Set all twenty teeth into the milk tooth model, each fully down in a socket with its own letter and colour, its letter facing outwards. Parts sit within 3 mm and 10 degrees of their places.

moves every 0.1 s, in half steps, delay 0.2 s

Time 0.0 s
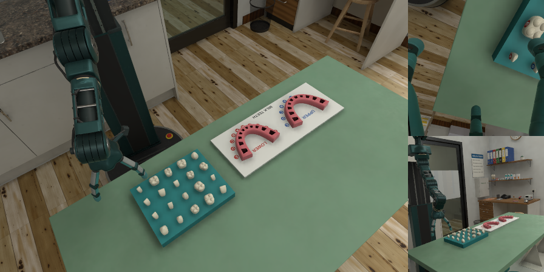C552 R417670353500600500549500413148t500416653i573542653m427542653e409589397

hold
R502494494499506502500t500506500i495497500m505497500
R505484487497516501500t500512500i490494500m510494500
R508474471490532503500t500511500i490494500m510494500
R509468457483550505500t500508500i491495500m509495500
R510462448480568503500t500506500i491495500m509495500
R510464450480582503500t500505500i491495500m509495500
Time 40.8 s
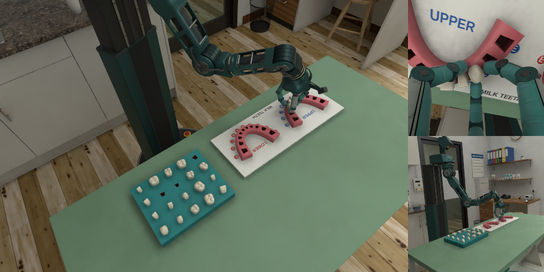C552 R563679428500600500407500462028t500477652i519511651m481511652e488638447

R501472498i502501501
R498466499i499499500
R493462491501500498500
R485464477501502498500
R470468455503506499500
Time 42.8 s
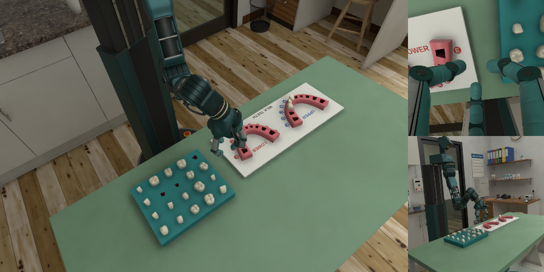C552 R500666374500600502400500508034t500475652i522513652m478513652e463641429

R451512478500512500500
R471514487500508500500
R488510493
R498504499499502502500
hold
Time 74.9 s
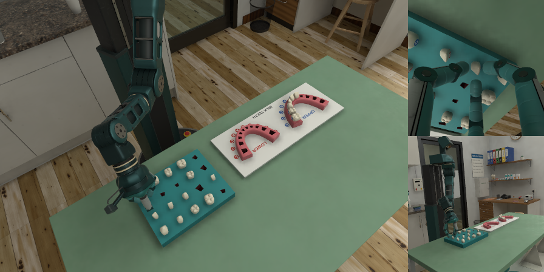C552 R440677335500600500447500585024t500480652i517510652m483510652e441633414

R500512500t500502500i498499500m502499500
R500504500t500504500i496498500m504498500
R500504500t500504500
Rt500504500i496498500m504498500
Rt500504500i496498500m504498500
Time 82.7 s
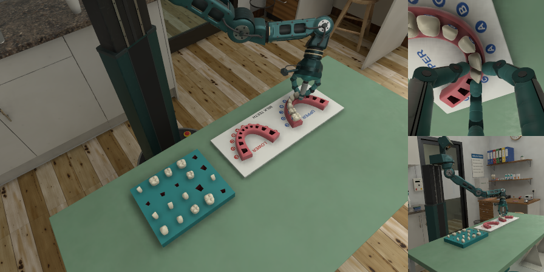C552 R577678443500600500535500594023t500480652i517510652m483510652e517616461

R501464498500502500500t500501500
R502464488501508503500i499499500m501499500
R503464474503518503500t500500501i499500500
R508466448507532498500t500499500
R515466423506548489500
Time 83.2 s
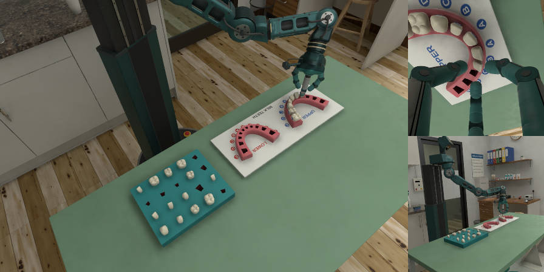C552 R577670441499600500539500592029t500477652i520512652m480512652e518615461

R518468398506560483500
R515472384505570481500
R501482381505574481500
R485492384504578482500
R471498387505582485500
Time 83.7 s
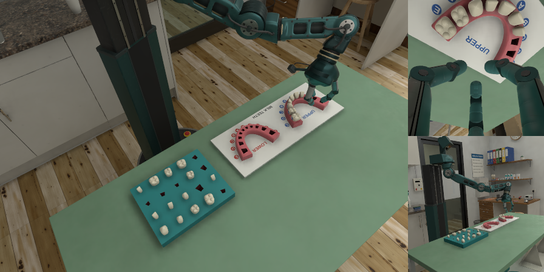C552 R581663417513599503578488561030t500476652i520511652m480511652e523603446

R464498389507584488500
R455500394506588489500
R448500396506590489500
R440500402505592491500
R434498406504594495500
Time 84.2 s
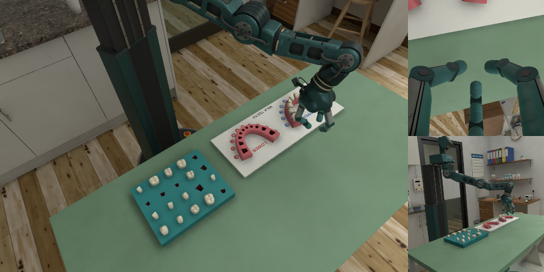C552 R574662391524597495597476497030t500476652i520511652m480511652e520594425

R428498410505596498500
R423498414504598499500
R417500419504598501500
R414500422504598501500
R410500425501600503500
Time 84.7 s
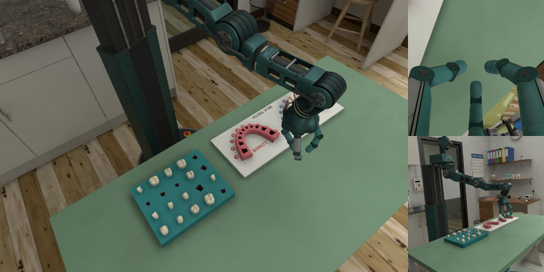C552 R553662363514597479552474419030t500476652i520511652m480511652e509591408

R408500426499600502500
R406500430499600502500
R406500432497602503500
R402500435497606503500
R397502437496606501500
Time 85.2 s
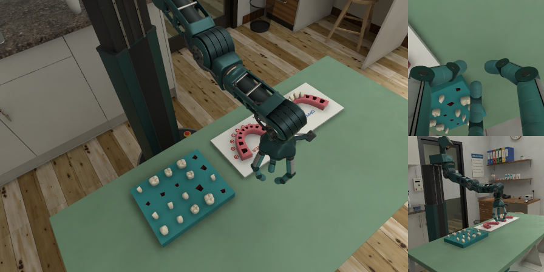C552 R529662344491597477467475409030t500476652i520511652m480511652e494594397

R394500440494606498500
R395500445493608495500
R392498446492610493500
R389500449493610491500
R387502453492608487500
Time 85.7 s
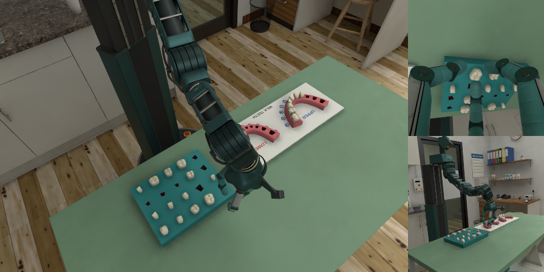C552 R501662328475596491406474478030t500476652i520511652m480511652e478601392

R388502457491606484500
R385508465492604480500
R389514472491600478500
R402520482492586480500
R421524488493568485500
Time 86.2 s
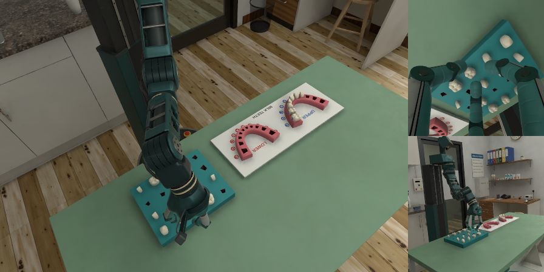C552 R471663317489599504428489568030t500476652i520511652m480511652e459609391

R445524493492546493500
R467520497492528497500
R485510499496512501500
R496504501
hold
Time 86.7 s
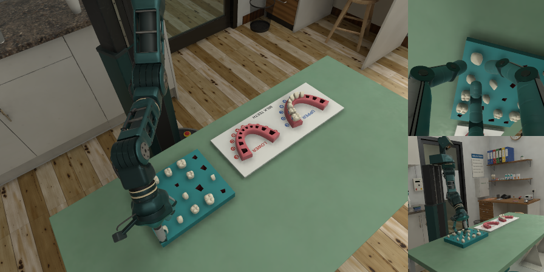C552 R456669314501600500467500594030t500476652i520511652m480511652e450617396

hold
R500514500500504500500
R502528501500508500500
R501538503500508500500
R502540501
R499538502
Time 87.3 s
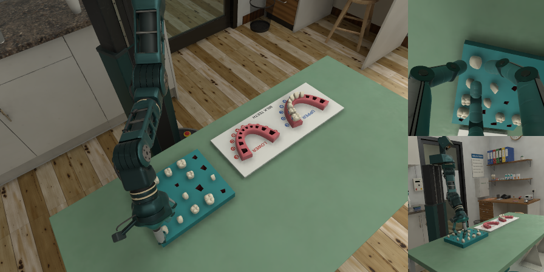C552 R455672314500600500470500595030t500476652i520511652m480511652e450617397

R500530500
R500520500
R500510500
R500504500
Ri501500500m499500500
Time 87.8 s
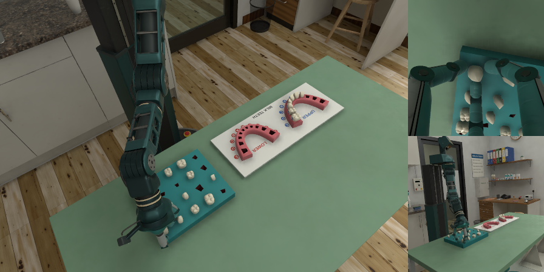C552 R455680314500600500471500596030t500476652i520511652m480511652e450618397

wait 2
Rt500505500i497498500m504498500
hold
Rt500505500
Rt500505500i497498500m504498500
Ri497498500m504498500
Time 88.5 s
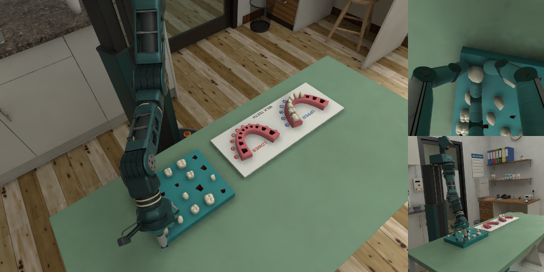C552 R455680314500600500471500596024t500480652i518510652m482510652e450618397

Rt500499500i499499500m500500501
Rt500503498i496498498m504498498
Rt500507497i492496496m508496496
R499500502t500507497
R499492502
R500480500
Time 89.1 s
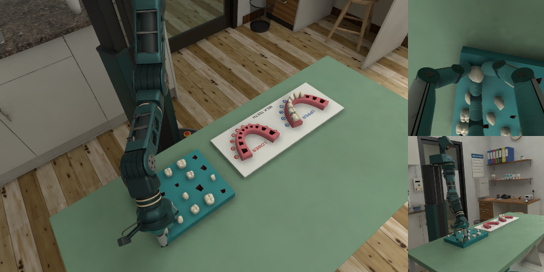C552 R456680314500600500471500596018t500483652i516509652m485509652e450618397

R500466500
R506458500502494501500
R520454499504486499500
R543454499507470505500
R570458506509448510500
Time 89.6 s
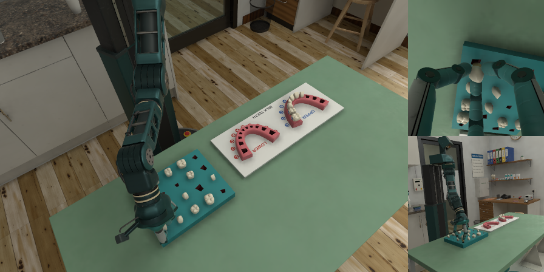C552 R456673314500600501468499595018t500484652i516509652m485508652e450618397

R592462516509428516500
R609462523508414520500
R617466530508406518500
R617470534507402515500
R615480542507400511500
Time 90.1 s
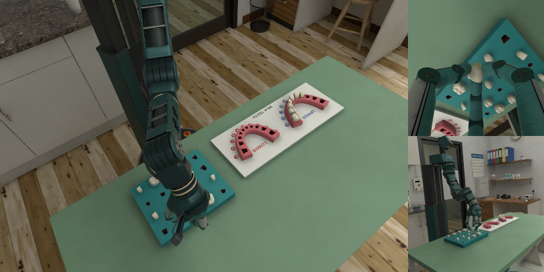C552 R478663318485599504422486561018t500484652i516509652m485508652e460610392

R612490549507398509500
R609498557508398507500
R606498560507398505500
R603500561508398503500
R601500562506400500500
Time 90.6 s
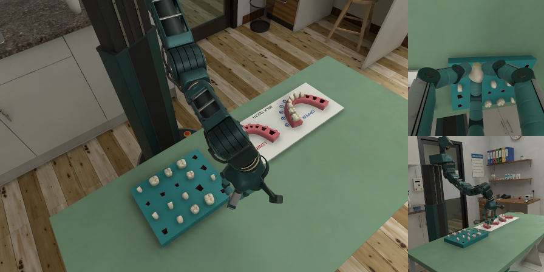C552 R505659329477597492405476482018t500484652i516509652m485508652e477601392

R598500563503400499500
R597500567501402496500
R596498569501402496500
R593498572499404497500
R590498573497406497500
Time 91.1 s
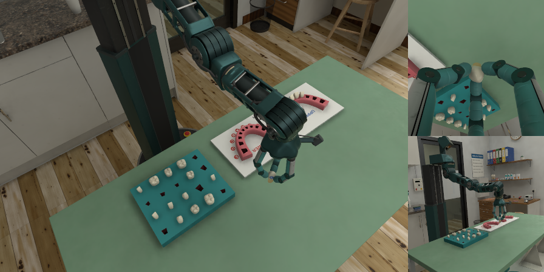C552 R534659347492597478465477409018t500484652i516509652m485508652e494594397

R587502576497406497500
R586500578497406497500
R584498579494406498500
R580498584492406499500
R575500591493406502500
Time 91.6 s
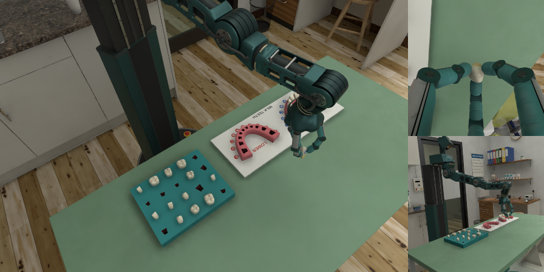C552 R559659367515596478546474415018t500484652i516509652m485508652e509589407

R571500596492406504500
R564498600492408505500
R553500605493408508500
R546500606492410510500
R541500611493412512500
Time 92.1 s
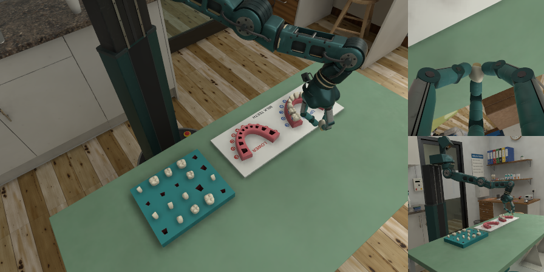C552 R578659392526596490594472481018t500484652i516509652m485508652e520590423

R530502615493414514500
R517504617494418517500
R501514621494422521500
R491520612494430521500
R487526593496442518500
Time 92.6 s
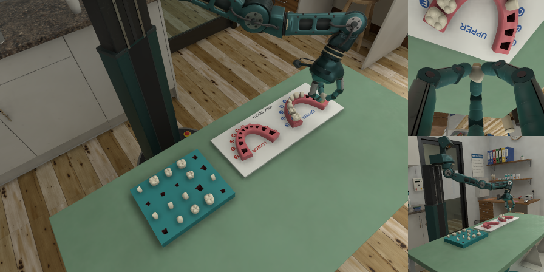C552 R585660419518598501585484550018t500484652i516509652m485508652e526597444

R489526566494458511500
R493522542494472504500
R498514523496484499500
hold
hold
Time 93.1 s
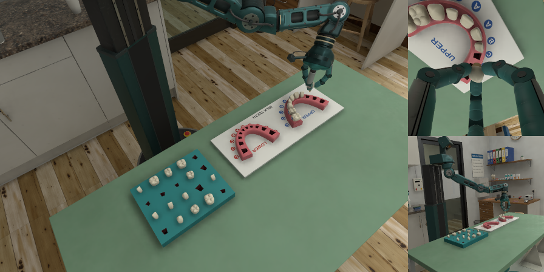C552 R582666441504600500553498585018t500484652i516509652m485508652e524606459

hold
hold
R499512497500502500500
R497526497500504500500
R497532497
R500530500
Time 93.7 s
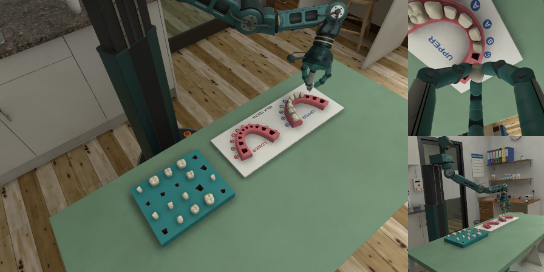C552 R582666442505600500552498586018t500484652i516509652m485508652e523608460

R500528500
R502526501
R502524501
R502520501
R500516500
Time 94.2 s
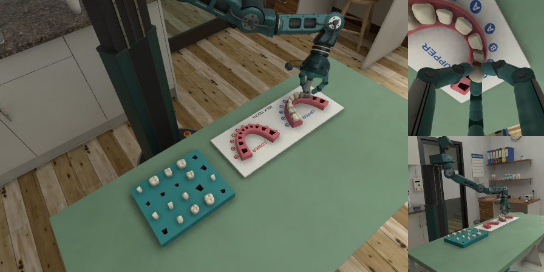C552 R582674441504600500553498585018t500484652i516509652m485508652e524606460

R500510500
hold
hold
R500504500
hold
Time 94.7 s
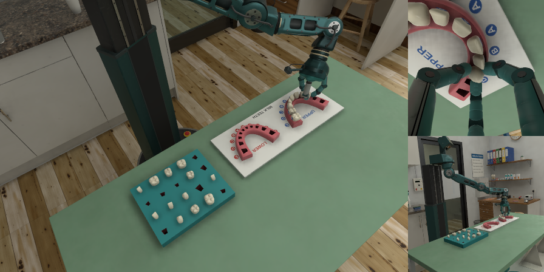C552 R582678441505600500553498585018t500484652i516509652m485508652e525603460

hold
Rt500504498i495496497m506497497
Rt500501499i498499499m502499499
Rt500499500i501500500m499500500
Rt500499500i501501500m499501500
Rt500498500i502501500m498501500
Rt500497500i503502501m498501500
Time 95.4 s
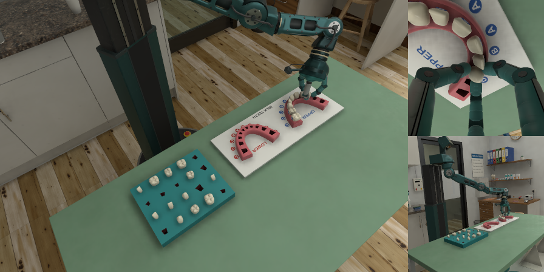C552 R582678442505600500553498585020t500483652i516509651m484509652e526603460

Rt500497500i504502501m498501500
Rm498501500
R500500500t500497500i506503501m497502500
R500492500t500496500i508505502m496502500
R500486500i508505502
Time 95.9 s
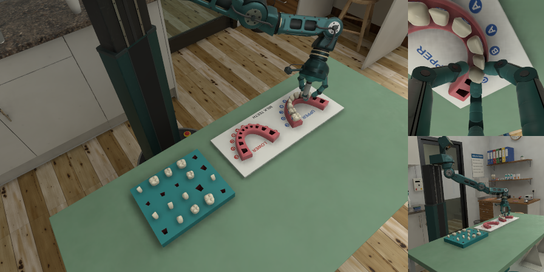C552 R582678441505600500553498585025t500479652i517510651m482510652e526603460

R500488500i503501501
Ri498499500
hold
hold
R500496500t500499501
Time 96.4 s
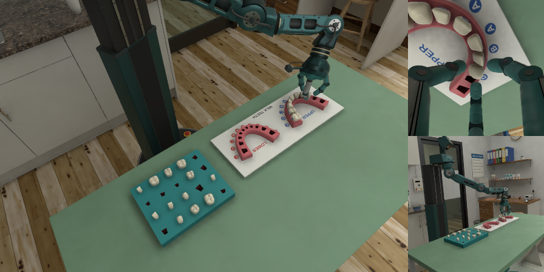C552 R582676442505600500553498585035t500475652i523513653m478512652e525605460

R500484500e500482500
R500468500e502464501
R500452500e500458500
R497446501e496464501
R498448499e497460501
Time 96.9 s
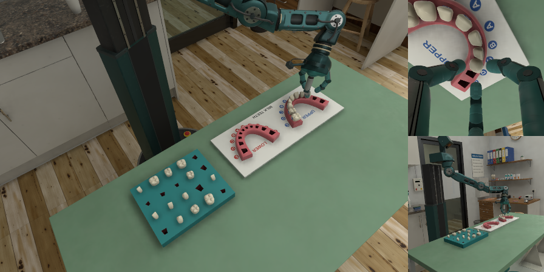C552 R583673441505600500553498585034t500474653i522513652m478512652e525601460

R500452500e500456500
R500458500e502454501
R500458500e500456500
R500460500e502454501
R500472500e504452499
